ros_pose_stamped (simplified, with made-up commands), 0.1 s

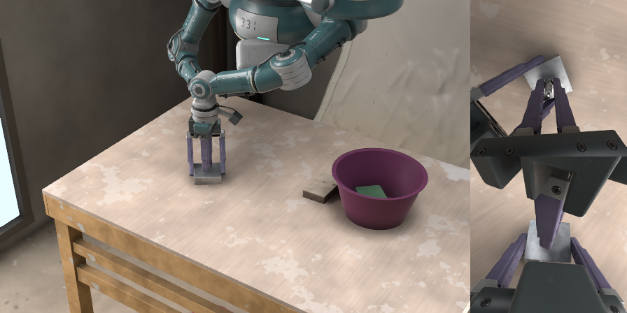R 312 -29 20, 60 48 -64, 62 -78 0, 70. L 316 -26 42, 0 0 -100, 94 35 0, 14. Camera 1592 955 1074, -69 -49 -53, -57 82 -1
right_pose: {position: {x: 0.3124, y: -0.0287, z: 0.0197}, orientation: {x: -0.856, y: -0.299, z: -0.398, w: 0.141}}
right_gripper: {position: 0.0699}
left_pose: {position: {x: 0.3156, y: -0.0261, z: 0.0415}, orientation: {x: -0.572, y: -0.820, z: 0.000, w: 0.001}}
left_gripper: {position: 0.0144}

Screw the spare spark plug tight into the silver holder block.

right_pose: {position: {x: 0.3127, y: -0.0286, z: 0.0191}, orientation: {x: -0.856, y: -0.299, z: -0.397, w: 0.140}}
right_gripper: {position: 0.0599}
left_pose: {position: {x: 0.3158, y: -0.0262, z: 0.0432}, orientation: {x: -0.572, y: -0.820, z: 0.001, w: 0.001}}
left_gripper: {position: 0.0294}
